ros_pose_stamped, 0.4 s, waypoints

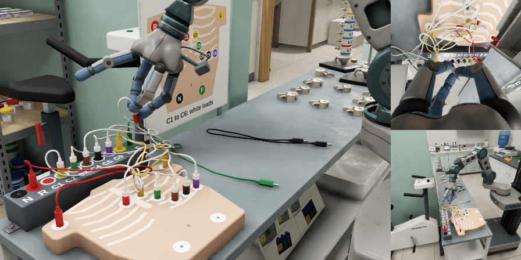R 636 110 181, 28 41 -87, 48 73 50, 125, tips 0 -25 161, 10 0 154, 0 119 142, -10 0 154. Base. Camera 35 651 459, 58 -72 -39, -78 -63 0
pose: {position: {x: 0.6363, y: 0.1099, z: 0.1811}, orientation: {x: 0.276, y: 0.926, z: 0.245, w: 0.075}}
gripper: {position: 0.1248}
thumb: {thumb_x: 0.0000, thumb_y: -0.0251, thumb_z: 0.1614}
index: {index_x: 0.0101, index_y: 0.0000, index_z: 0.1537}
middle: {middle_x: 0.0000, middle_y: 0.1187, middle_z: 0.1422}
ring: {ring_x: -0.0100, ring_y: 0.0000, ring_z: 0.1537}
base: {forward: 0.0000, left: 0.0000, turn_left: 0.000}

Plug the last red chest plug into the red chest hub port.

pose: {position: {x: 0.6656, y: 0.2061, z: 0.1863}, orientation: {x: 0.324, y: 0.895, z: 0.286, w: 0.109}}
gripper: {position: 0.1232}
thumb: {thumb_x: 0.0000, thumb_y: -0.0231, thumb_z: 0.1608}
index: {index_x: -0.0003, index_y: 0.0000, index_z: 0.1479}
ring: {ring_x: 0.0003, ring_y: 0.0000, ring_z: 0.1479}
